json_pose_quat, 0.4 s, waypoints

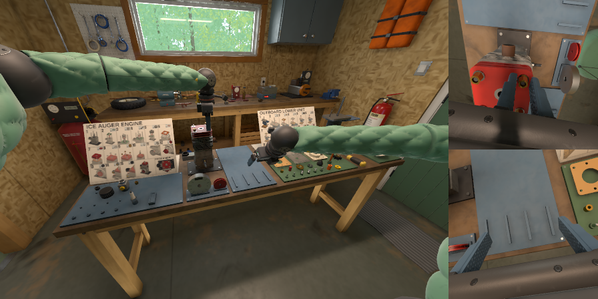R 647 -337 126, 57 0 -82, -1 -100 0, 106. L 826 -131 246, 0 0 -100, -99 15 0, 21. Base. Camera 149 -29 517, 83 -22 -50, -26 -97 0
{"right": {"position": [0.647, -0.337, 0.126], "rotation": [0.002, 0.954, -0.003, 0.301], "gripper": 0.106}, "left": {"position": [0.826, -0.131, 0.246], "rotation": [0.002, 0.654, -0.757, 0.001], "gripper": 0.021}, "base": [0.000, 0.000, 0.000]}

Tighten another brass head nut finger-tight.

{"left": {"position": [0.826, -0.132, 0.246], "rotation": [0.001, 0.732, -0.681, 0.001]}}
